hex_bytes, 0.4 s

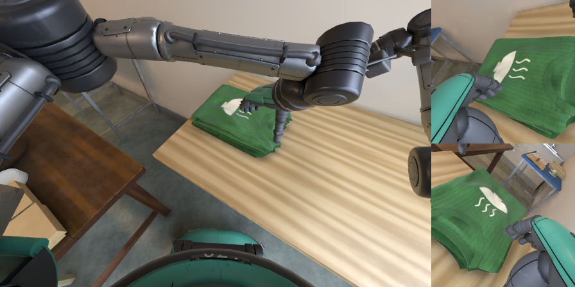R 344 296 423, -15 99 0, -93 -14 34, 96, tips 15 -12 123, 21 106 124, 4 107 125, -13 106 122, -28 101 104. L 128 274 268, 7 100 2, 29 0 -96, 96, tips 15 12 123, 21 -106 124, 4 -106 125, -13 -107 122, -28 -104 102. Base. Head 3 46. Camera 1265, -1 81 58, 100 1 0

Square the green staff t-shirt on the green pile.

8C87AF7547FB7DD8900008008008008008008008008008008008008008008008006977237567ED7E581A000800800800800800800800800800800800800800800800800800800800800
